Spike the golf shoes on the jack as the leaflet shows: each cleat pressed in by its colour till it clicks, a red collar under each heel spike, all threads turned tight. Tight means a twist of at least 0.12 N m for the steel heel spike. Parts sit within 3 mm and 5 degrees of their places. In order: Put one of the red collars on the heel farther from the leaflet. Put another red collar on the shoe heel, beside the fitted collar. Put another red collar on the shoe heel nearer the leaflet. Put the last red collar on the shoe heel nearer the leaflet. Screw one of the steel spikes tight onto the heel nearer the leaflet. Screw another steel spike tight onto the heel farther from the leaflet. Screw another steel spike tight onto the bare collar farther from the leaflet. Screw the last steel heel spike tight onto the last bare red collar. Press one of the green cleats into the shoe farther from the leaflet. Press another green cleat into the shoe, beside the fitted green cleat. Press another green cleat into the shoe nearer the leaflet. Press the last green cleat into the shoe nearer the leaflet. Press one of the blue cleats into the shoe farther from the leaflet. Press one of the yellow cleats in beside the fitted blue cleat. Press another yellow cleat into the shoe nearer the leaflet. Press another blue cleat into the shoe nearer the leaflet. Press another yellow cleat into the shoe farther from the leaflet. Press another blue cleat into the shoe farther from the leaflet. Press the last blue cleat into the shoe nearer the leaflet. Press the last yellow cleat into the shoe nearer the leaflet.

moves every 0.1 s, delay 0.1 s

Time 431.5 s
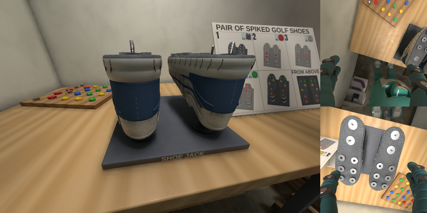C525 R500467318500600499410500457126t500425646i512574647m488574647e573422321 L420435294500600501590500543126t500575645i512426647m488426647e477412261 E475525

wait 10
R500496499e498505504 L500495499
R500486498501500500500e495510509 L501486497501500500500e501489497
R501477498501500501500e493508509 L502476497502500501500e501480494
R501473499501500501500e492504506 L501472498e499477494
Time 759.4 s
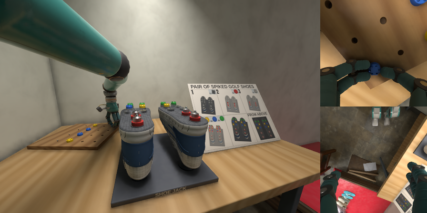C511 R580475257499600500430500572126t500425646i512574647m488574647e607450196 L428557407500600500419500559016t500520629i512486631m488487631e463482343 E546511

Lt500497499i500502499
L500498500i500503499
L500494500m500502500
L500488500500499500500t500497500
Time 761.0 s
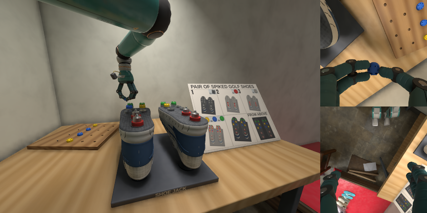C511 R579475257499600500430500572126t500425646i512574647m488574647e607450196 L457514393500600500412500548014t500518629i512485631m488486631e496454328 E546511

L548478476500497500500
L551486474500496500500e530491465
L552490474499496500500
L552492474499497500500
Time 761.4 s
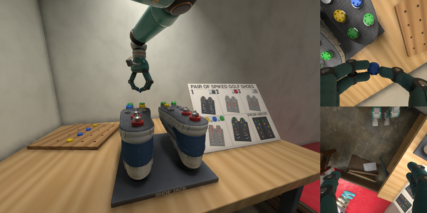C511 R580475257499600500430500572126t500425646i512574647m488574647e607450196 L478503382500600501410499543014t500518629i512485631m488486631e509449314 E546511

L552492474499497500500
L553493473500496500500
L553496473500496500500
L545504477500497500500
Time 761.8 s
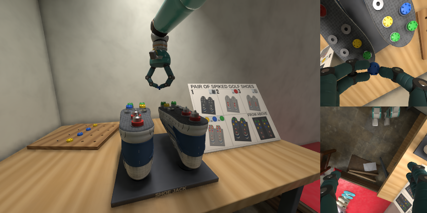C511 R579475257499600500430500572126t500425646i512574647m488574647e607450196 L504500369499600501407499537014t500518629i512485631m488486631e521450294 E546511

L532517484499497499500
L519524491499497499500
L509521496500497500500e504509494
L503513498500498500500e501503497
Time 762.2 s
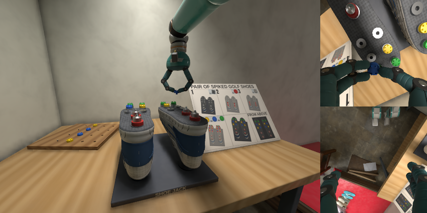C511 R580475257499600500430500572126t500425646i512574647m488574647e607450196 L516505363500600500406500534014t500518629i512485631m488486631e524454289 E546511

L501505499
hold
hold
hold
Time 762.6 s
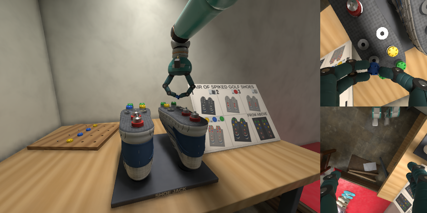C511 R579475257499600500430500572126t500425646i512574647m488574647e607450196 L517509363500600500405500532014t500518629i512485631m488486631e524455288 E546511

L500508501
L500516501
L500516500
L500510500
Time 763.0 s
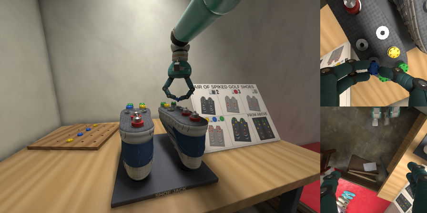C511 R579475257499600500430500572126t500425646i512574647m488574647e607450196 L517513363500600500405500532014t500518629i512485631m488486631e525457289 E546511

L500507500
L500506500
L500504500
L500503500
